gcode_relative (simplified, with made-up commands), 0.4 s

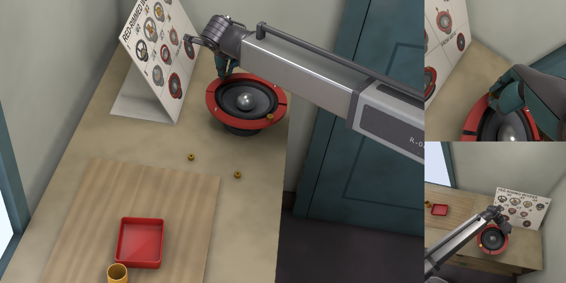R 762 -379 115, -1 0 -100, -5 -100 0, 9, tips 16 36 121, 23 59 122, 5 60 122, -8 30 72, -17 31 63. Base. Camera 383 818 1059, 23 -68 -70, -92 -37 7

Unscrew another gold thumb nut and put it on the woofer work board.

G91 G1 X-0.4 Y0.1 Z0.3 A0.5 B0.3 C46.5 S0.0
M100 (thumb) -1.0 -0.1 0.6
M100 (ring) 0.2 -1.3 -4.5
M100 (little) 0.5 -0.1 -2.8
